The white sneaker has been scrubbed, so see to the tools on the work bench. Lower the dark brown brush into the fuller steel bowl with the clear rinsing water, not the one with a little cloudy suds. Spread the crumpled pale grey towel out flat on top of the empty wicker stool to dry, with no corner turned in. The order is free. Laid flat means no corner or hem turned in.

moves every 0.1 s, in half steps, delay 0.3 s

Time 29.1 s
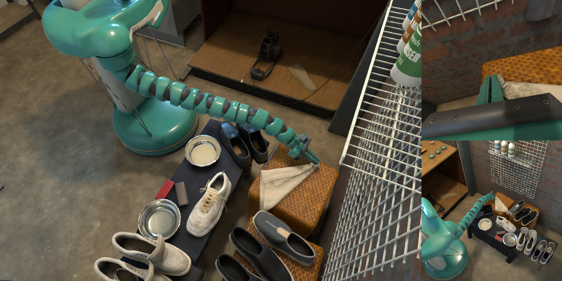C556 R598765398574547453446500416003e498727448

hold
R498498501500500500531
hold
hold
hold
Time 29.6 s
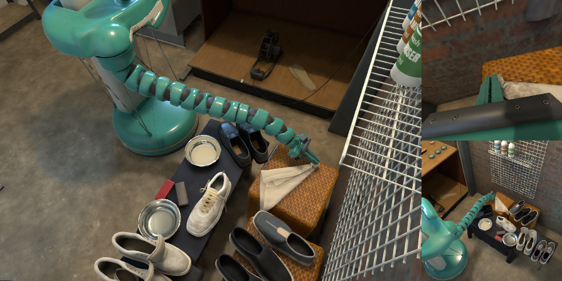C556 R598765398574547453446500416003e498727448

hold
hold
hold
hold
hold
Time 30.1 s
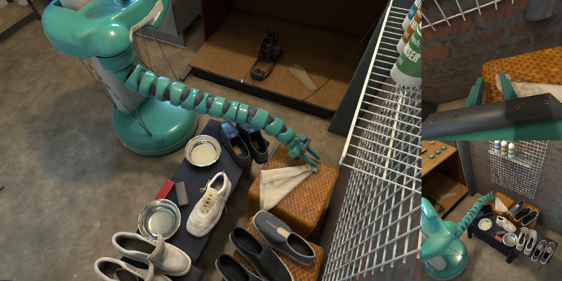C556 R598765398574547453446500416034e498727447

hold
hold
hold
hold
hold
R493482504
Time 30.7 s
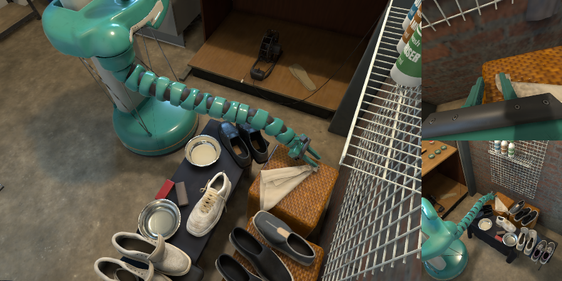C556 R598765397574547453446500416034e498727447

R483466506e475528490
R472464503501502502495
R462466490507510505500
R446478478513518512500
R440488465515524513500
